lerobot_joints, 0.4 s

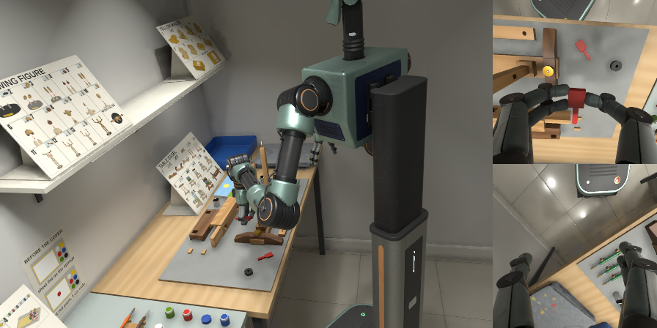R joints 5 0 107 0 -112 -90, 433 -237 162, 0 0 -100, 0 100 0, 126, tips 0 -75 146, 12 74 147, -12 74 147. L joints -21 35 127 32 -100 -36, 306 330 160, 1 1 -100, -56 83 1, 18, tips 0 20 129, 12 -15 130, -12 -15 130. Torso joints 874. Base. Camera -767 1035 992, 75 -51 -42, -62 -77 -15
{"right_j1.pos": 5.0, "right_j2.pos": 0.0, "right_j3.pos": 106.9, "right_j4.pos": -0.1, "right_j5.pos": -112.0, "right_j6.pos": -90.0, "right_grip.pos": 100, "right_thumb_x.pos": 0.0, "right_thumb_y.pos": -74.9, "right_thumb_z.pos": 145.6, "right_index_x.pos": 11.5, "right_index_y.pos": 73.6, "right_index_z.pos": 146.7, "right_middle_x.pos": -11.5, "right_middle_y.pos": 73.6, "right_middle_z.pos": 146.7, "left_j1.pos": -21.2, "left_j2.pos": 34.7, "left_j3.pos": 126.8, "left_j4.pos": 31.8, "left_j5.pos": -99.6, "left_j6.pos": -35.6, "left_grip.pos": 14, "left_thumb_x.pos": 0.0, "left_thumb_y.pos": 20.0, "left_thumb_z.pos": 129.1, "left_index_x.pos": 11.5, "left_index_y.pos": -14.7, "left_index_z.pos": 130.5, "left_middle_x.pos": -11.5, "left_middle_y.pos": -15.0, "left_middle_z.pos": 130.2, "t1.pos": 873.8, "forward.pos": 0.0, "left.pos": 0.0, "turn_left.pos": 0.0}

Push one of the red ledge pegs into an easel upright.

{"right_j1.pos": 5.0, "right_j2.pos": 0.0, "right_j3.pos": 106.9, "right_j4.pos": -0.1, "right_j5.pos": -112.0, "right_j6.pos": -90.1, "right_grip.pos": 100, "right_thumb_x.pos": 0.0, "right_thumb_y.pos": -74.9, "right_thumb_z.pos": 145.6, "right_index_x.pos": 11.5, "right_index_y.pos": 73.6, "right_index_z.pos": 146.8, "right_middle_x.pos": -11.5, "right_middle_y.pos": 73.6, "right_middle_z.pos": 146.8, "left_j1.pos": -22.9, "left_j2.pos": 32.1, "left_j3.pos": 126.4, "left_j4.pos": 29.5, "left_j5.pos": -98.0, "left_j6.pos": -54.6, "left_grip.pos": 3, "left_thumb_x.pos": 0.0, "left_thumb_y.pos": 15.5, "left_thumb_z.pos": 127.3, "left_index_x.pos": 11.5, "left_index_y.pos": -10.4, "left_index_z.pos": 128.8, "left_middle_x.pos": -11.5, "left_middle_y.pos": -12.3, "left_middle_z.pos": 129.1, "t1.pos": 873.9, "forward.pos": 0.0, "left.pos": 0.0, "turn_left.pos": 0.0}
